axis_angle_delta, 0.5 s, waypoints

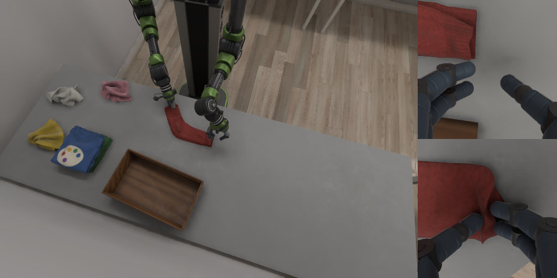R 340 -71 797, 0 0 -100, -77 -64 0, 9, tips 0 -13 145, 12 12 147, -12 14 146. L 514 241 882, 18 -1 -98, 4 100 0, 26, tips 0 22 146, 12 -21 147, -12 -21 147. Base. Camera 870 273 1835, -33 -7 -94, -23 97 1

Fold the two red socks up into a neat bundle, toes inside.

right position: 0.4 0.4 -0.1; rotation: -0.44 0.90 -0.04 0.2; gripper: 0.0; thumb: 0.0 0.8 0.0; index: 0.0 -0.9 0.0; middle: 0.0 -0.7 0.0
left position: 0.0 0.0 0.0; gripper: 2.6; thumb: 0.0 0.1 0.0; index: 0.0 0.0 0.0; middle: 0.0 0.0 0.0
base: 0.0 0.0 0.0
